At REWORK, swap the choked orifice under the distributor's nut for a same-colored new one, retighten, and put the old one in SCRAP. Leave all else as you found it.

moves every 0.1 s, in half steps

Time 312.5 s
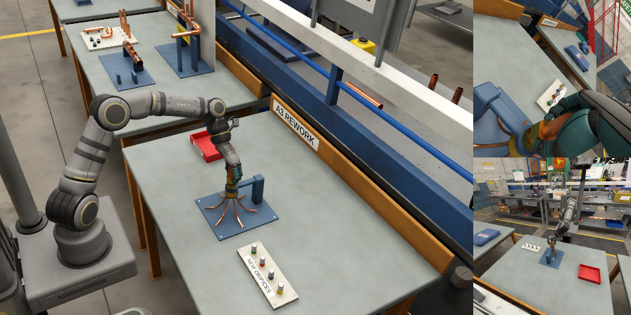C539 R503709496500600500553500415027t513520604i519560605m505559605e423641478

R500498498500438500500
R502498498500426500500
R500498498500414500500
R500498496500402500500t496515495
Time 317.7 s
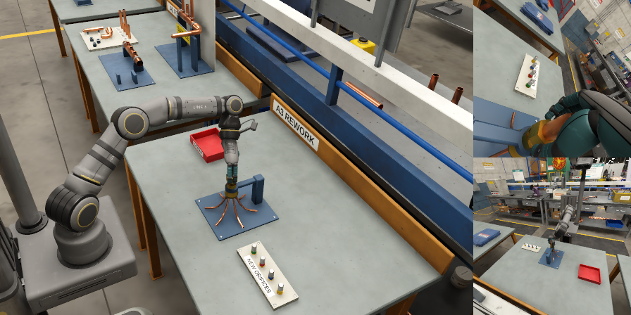C539 R504708496501600500490500401035t513515605i520563605m505562606e434653483

R498500498500546502500t500505500i500495500m500495500
Rt500505500i500495500m500499500
Rt500505500i500500499
Rt500503499i500498500m500497499
R502500500500492500500t500509498i499495499m500493498
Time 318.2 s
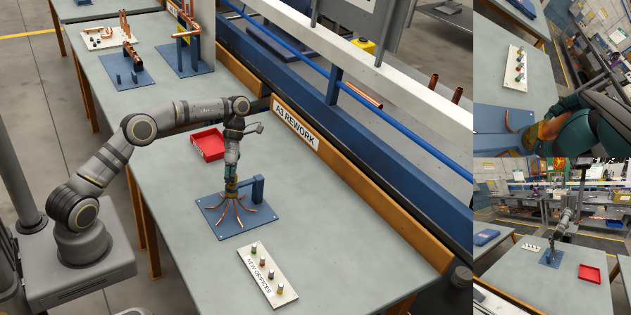C539 R503708496500600500478500402030t513519605i520561605m505561606e439658483

R502500498500454500500t501514496i499491499m500490497
R502498498500408500500t501516496i499491498
R500498498500374500500t501516496i499491498m500490497
R500498498500362500500
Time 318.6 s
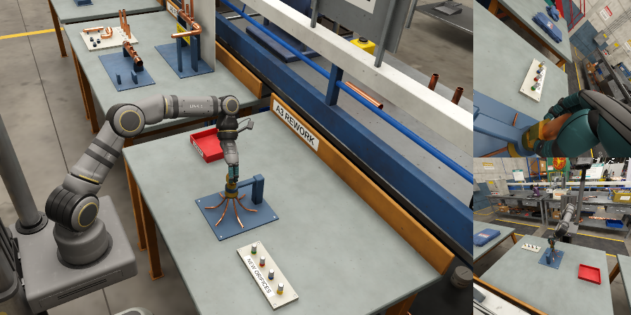C539 R503708496500600500510500401027t513520604i520559605m505559605e429648482

R502498498500360500500
R502498498500360500500m500492497
R502500498500360500500
R500500498502364500500
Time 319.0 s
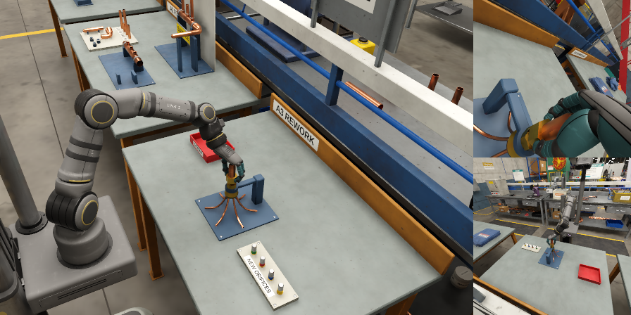C539 R503708496500600500581500441027t514519605i520559605m506558605e417632469

R500500500502376500500
R500500500502390500500
R500500498500402500500
R502500498500410500500
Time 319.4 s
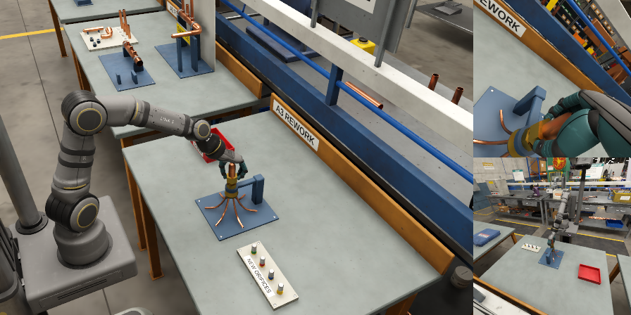C539 R503708496500600500598500518027t514520605i520559605m506559605e417627455

R502500498500416500500
R502500498502418502500
R502500498502410502500
R502500498502398502500
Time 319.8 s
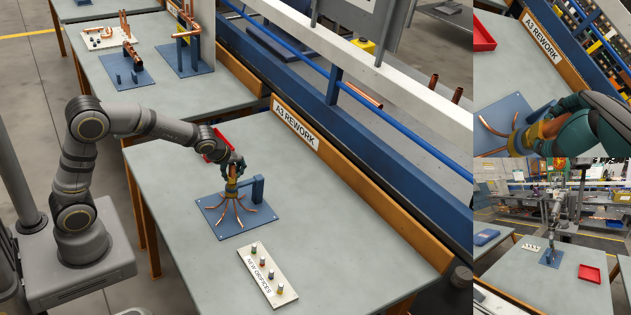C539 R503708496500600498577501564027t514520605i520560605m506559605e421627448

R502500500504386502500
R502500500504374502500
R502500500504366504500
R502500500502362504500
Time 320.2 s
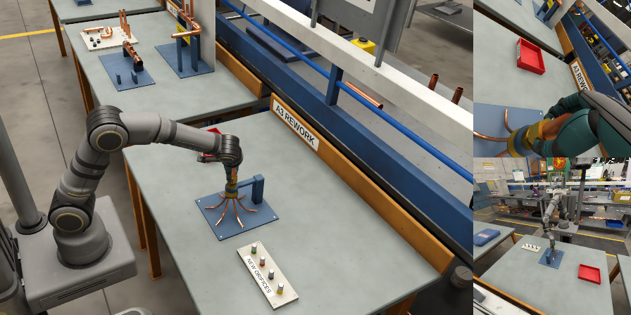C539 R503708496501600499515501599027t514520605i520560605m506559605e434632445

R502500500502360502500
R502500500502360502500
R502500500502360502500t499516495
R502500500500362502500
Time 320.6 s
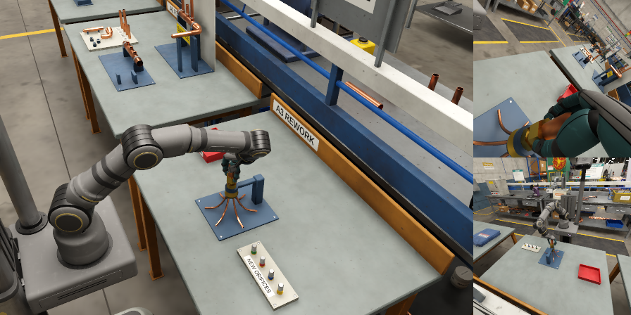C539 R503708496501600500445501583027t514520605i520559605m506559605e451647448

R502500498500378502500t499510498i500495499m499495499
R502500498500416502500t500502500i500499500m500499500
Rt500499500i500501500m500501500
R500500498498490502500t500498500m500501500
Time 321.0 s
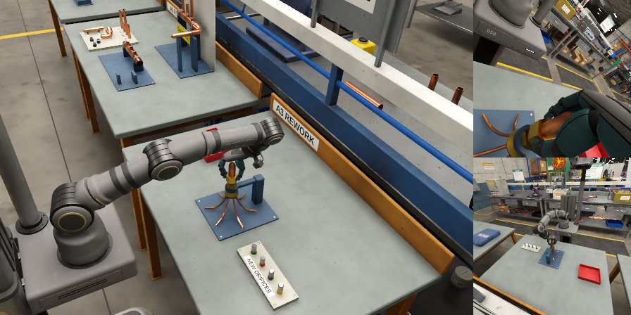C539 R503708496500600501405500530029t515519605i520561606m506560606e459663457

R500500498498520500500t499498500i500501500m500502500
R500500498500566500500t499497500i500502500m500502500
R500498498500606500500t499493500i500507500m500507500
R500496498500632500500i500506500
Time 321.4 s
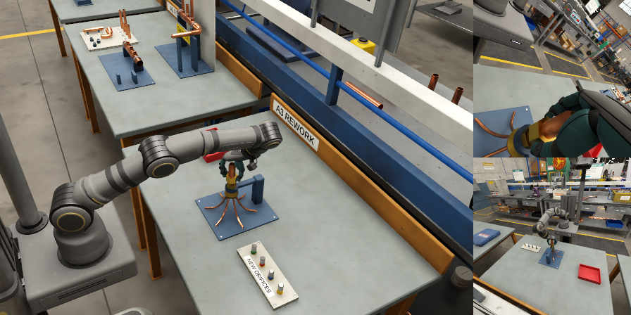C539 R504708496501600500418501557036t514515605i520564606m506564606e456654452

R500498498500640502500t499496500i500503500
R500498498502642500500t499498500
R500498498502642500500
R500498498500640500500
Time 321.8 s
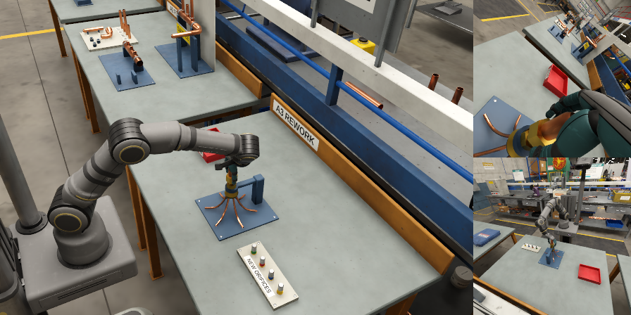C539 R503708496500600500487500599044t513511605i520567606m506568606e441636444

R500500498500636500500
R500500498500628500500
R502500498500622500500
R502500500500608498500
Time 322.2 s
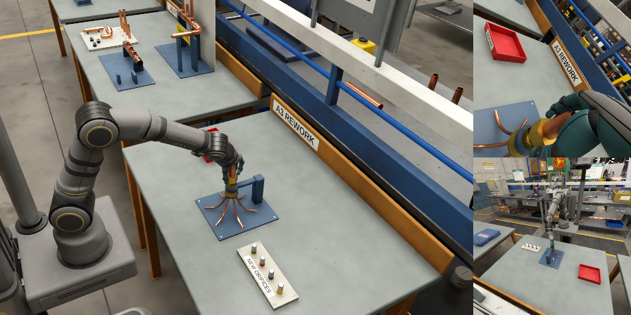C539 R503708496499600499561501579044t513511605i520567606m506568606e425628445

R502498502500594498500
R502498502500584498500
R502498502500584500500
R502500500500590500500e477506552
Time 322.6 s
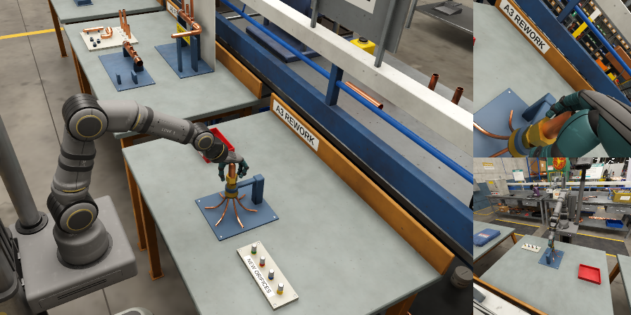C539 R503708496499600500593501536044t513511605i520567606m506568606e418626451

R504498500498594498500
R504498500498606498500
R504496500498620498500
R504498500498634498500
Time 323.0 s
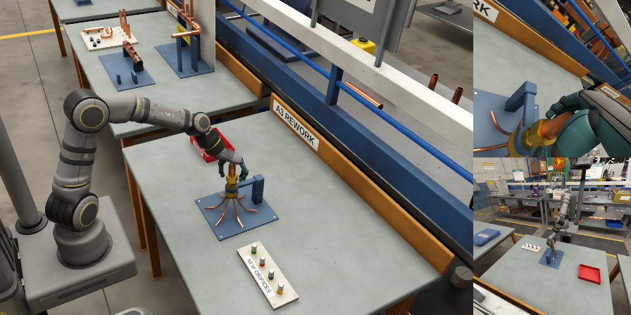C539 R503708496499600501597501476044t513511605i520567606m506568606e416629462

R502500500498640498500
R500500500498640500500
R500502500498640500500t500501500i500499500m500499500
R500502500500638500500t500506500i500495500m500494500
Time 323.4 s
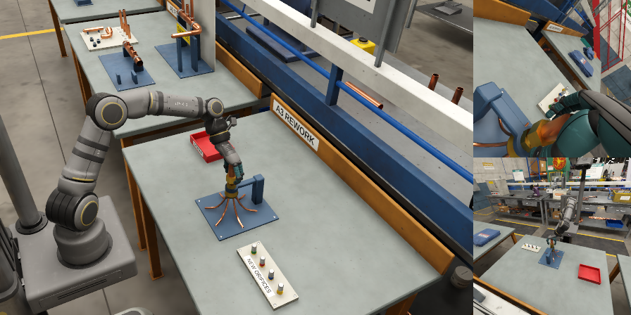C539 R503708496500600500556500417044t513511605i520567606m506568606e424641478

R500502500500638500500i500495500
R498500498500608502500i500494500m500494500
R498500498500564502500t500504500i500494500m500494500
R500500498500524502500t500504500i500494500m500499500
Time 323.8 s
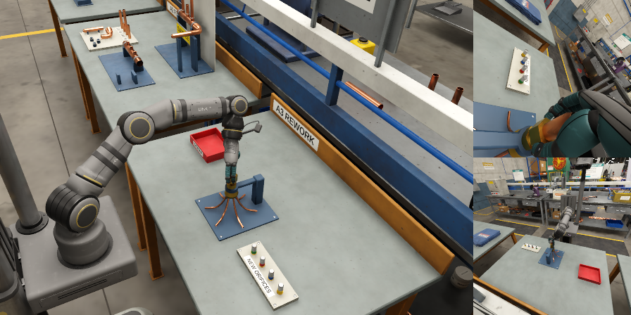C539 R503708496500600500481500402032t513516605i520560606m506562606e438657483

Rt500499500i500494500m500500499
Rt500504499i499497499m500496498
Rt501510498i499495499m500493498
R500500500500470500500t501513497i499495498m500492498
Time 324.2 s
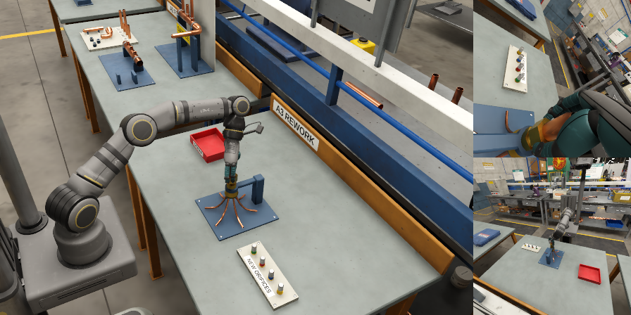C539 R503708496500600500478500402029t513517605i520558606m506561605e439658483

R502498500500426500500m500494499
R502498498500386500500t501512497i499493498m500493498
R502498498500366500500t501513497i499492498m500492498
R502498498500360500500t502515496i499491498m500491497
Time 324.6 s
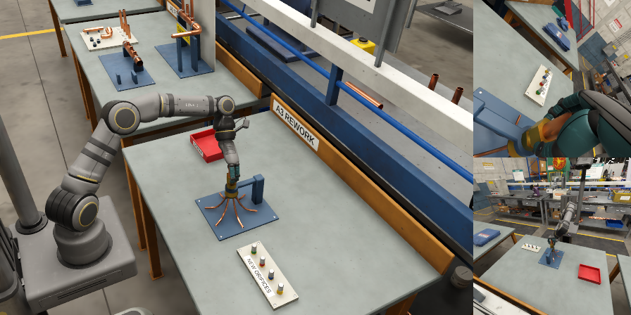C539 R503708496500600500532500405028t512518604i520558605m505560605e426645481

R502498498500360500500t502517496
R500498500500360500500m500492498
R500500500502362500500
R500500500502370500500
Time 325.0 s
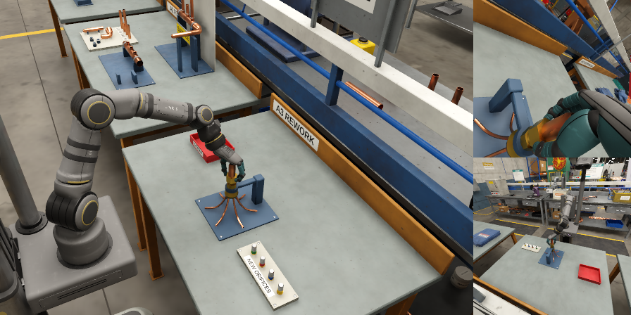C539 R503708496500600500592500461028t513518604i520557605m505559605e417631466

R500500500502384500500
R500500500500396500500
R500500500500406500500
R502500500500412500500
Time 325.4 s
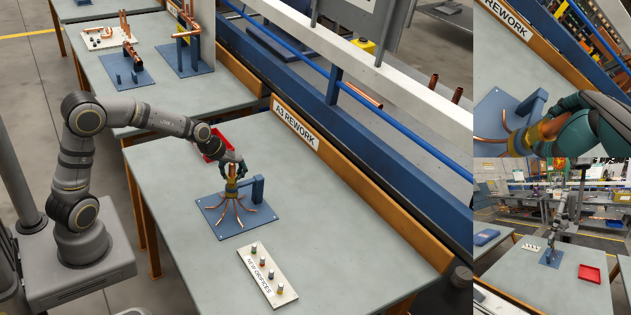C539 R503708496500600499596500527027t513519604i520558605m505560605e417627453

R502500498500416502500
R502500498500412502500
R502500500502400502500
R502500500504388502500
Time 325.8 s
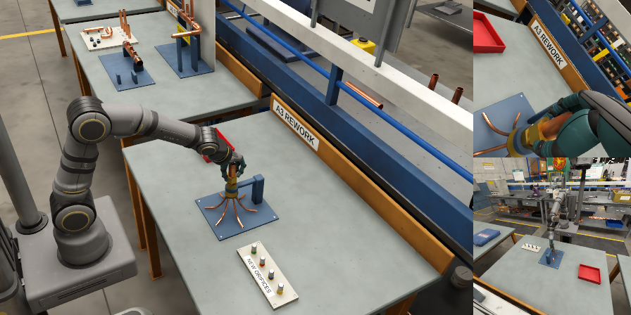C539 R503708496501600498570501572027t514519604i520558605m505560605e422627447

R502500502504376504500
R502500502504368504500
R502500502504362502500
R500500500502362502500
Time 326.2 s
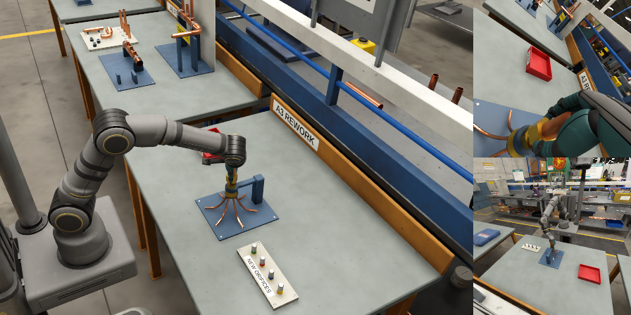C539 R503708496501600499500501600027t514519604i520558605m505559605e437634445

R500500500502360502500
R500500500500360502500
R500500500500360502500
R500500498500370502500t499512497i499493498m500494498
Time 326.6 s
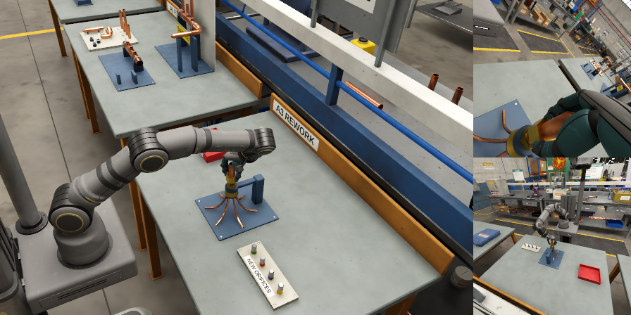C539 R503708496501600500425500566027t514519604i520558605m505559605e454651450

R500500498500406502500t500504499i500498499m500498499
R500500498500448500500t500499500i500501500m500501500
R500500498500484500500t500498500i500501500m500501500
R500498498500508500500t500498500i500501500m500502500
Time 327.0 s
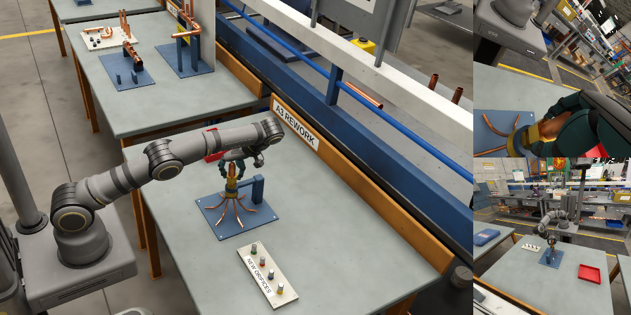C539 R503708496500600500405500530031t514517604i521560605m505561606e459663458

R502498498498552500500t500498500i500502500m500502500
R502498500500594500500t500495500i500506500m500506500
R500498498500626500500t499495500i499507500m500506500e439384435
R498498498500638500500
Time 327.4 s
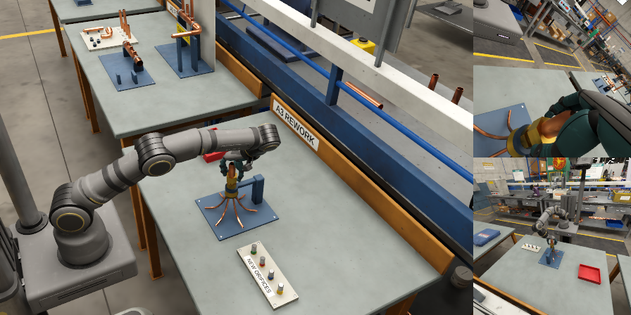C539 R504708496500600500426500568040t513513604i521565605m505566606e454651450

R498498498500642500500
R500498498500642500500
R500498498502640500500
R500500498500638500500
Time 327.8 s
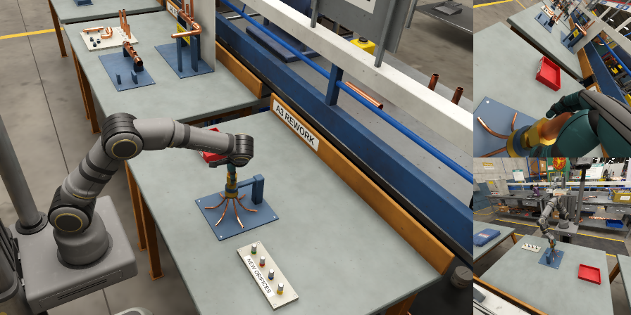C539 R503708496500600499492501600044t513511604i520567605m505568606e437634445

R500502498500632500500
R500502498498626500500
R502500498500612498500
R502498502500598498500
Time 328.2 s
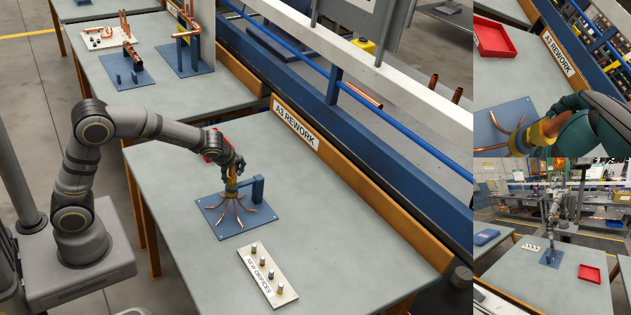C539 R503708496499600499571502570044t513511604i520567605m505568606e423627447

R502498502500588498500
R502498502500584500500
R502498502500588498500
R502498500500592498500e483510558
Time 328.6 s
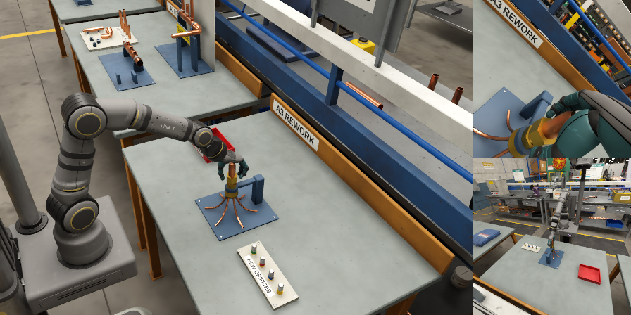C539 R503708496499600500597501526044t513511604i520567605m505568606e417627452

R504498500498604498500
R504498500498618498500
R504498500498632498500
R502500500498638498500
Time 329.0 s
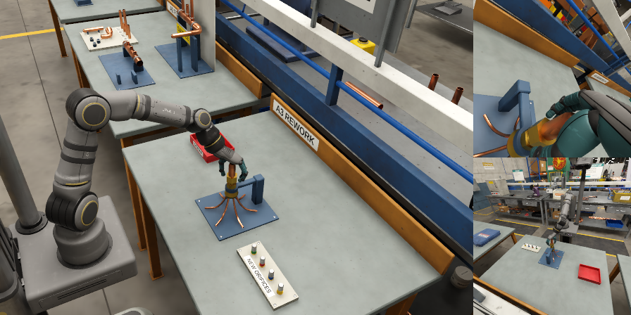C539 R503708496500600501592501460044t513511604i520567605m505568606e416631466

R502500500498640500500
R500502500498640500500
R500502500500640502500t500506500i500495500m500494500
R500502500500638502500
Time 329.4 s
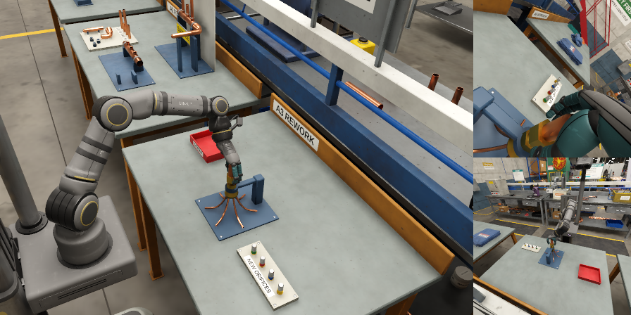C539 R504708496501600500531500405042t513512604i520567605m505567606e426645481

R498502500500616502500i500495500m500494500
R498502498498572502500t500504500i500495500m500494500
Rt500504500i500495500m500494500
Ri500499500m500499499
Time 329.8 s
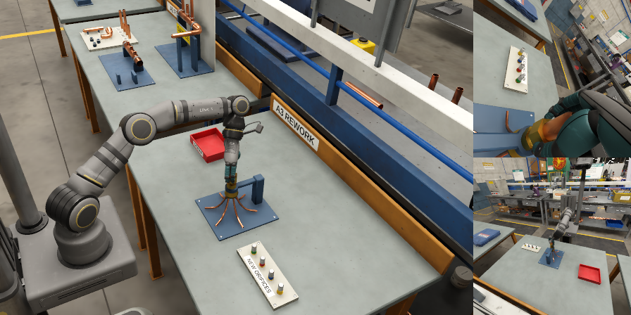C539 R503708496500600499480500402031t513517604i520561605m505560606e438658484

Ri500499500m500498499
Rt500509498i499496499m500495498
R502498498502480500500t501515496i499492498m500492497
R502498498502436500500t501515496i499492498
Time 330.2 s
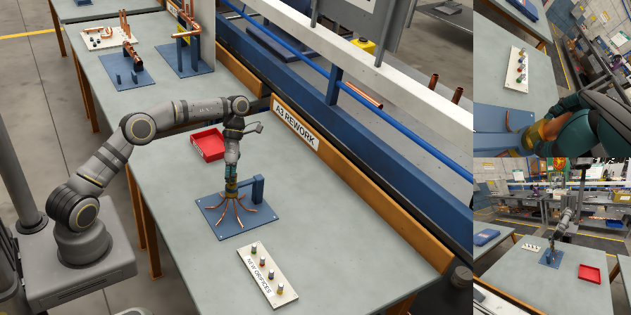C539 R503708496500600500484500401027t513519604i520559605m505559605e438657484

R500498498502394500500t501516496i499491498m500491497
R500496498500368500500
R500498498500362500500i499492499m500491498
R500498498500360500500t500516496i499493499m500492498
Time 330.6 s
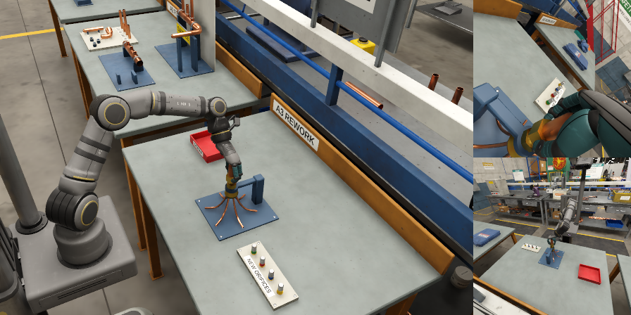C539 R503708496499600500557500418027t514519604i520558605m505558605e423642479

R500498498500360500500
R500500498500360500500
R500500498500368500500
R500500498502382500500
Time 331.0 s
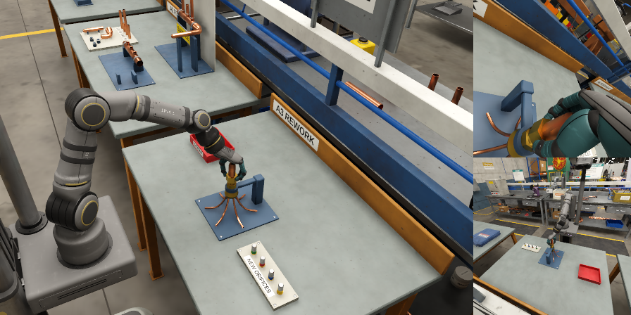C539 R503708496499600499599500486027t514519604i520559605m505558605e416629463

R500500498502396500500
R502500498502404500500
R502500498502410500500
R504500496500414500500
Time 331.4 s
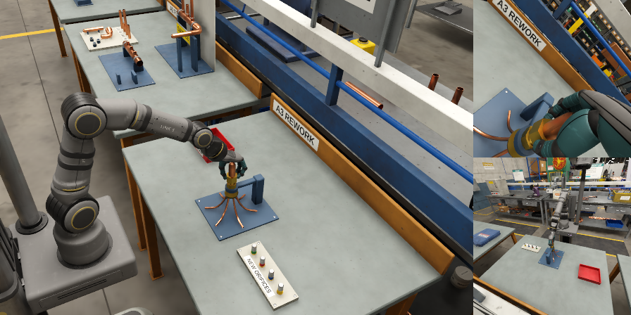C539 R503708496500600499590500543027t514520604i520559606m505559605e417626452

R504500498500414502500
R504500498502404502500
R504500500504394502500
R504500500504380502500
